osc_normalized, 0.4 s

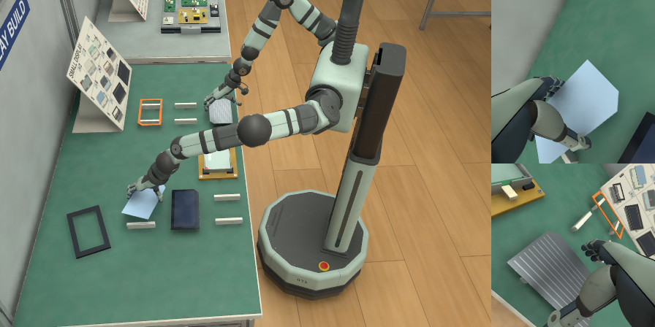R 466 -19 842, -13 -6 -99, 92 37 -15, 81, tips 13 -28 92, 17 107 92, 3 108 93, -11 108 91. L 536 499 855, -13 -2 -99, -99 -10 13, 81, tips 1 -8 105, 18 -107 93, 3 -107 94, -11 -108 90. Base. Camera 17 1337 2004, 17 -67 -72, -96 -29 4

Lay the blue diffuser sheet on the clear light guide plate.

[-0.006, -0.003, -0.005, 0.000, 0.000, 0.000, -1.00, 0.000, 0.000, 0.005, -0.001, -0.004, 0.004, 0.000, -0.007, 0.007, 0.000, 0.000, 0.000, -0.074, -0.171, 0.000, 0.002, -0.014, -0.451, -0.78, 0.000, 0.000, 0.000, 0.000, 0.000, 0.000, 0.000, 0.000, 0.000, 0.000, 0.000, 0.000, 0.000, 0.000, 0.000]
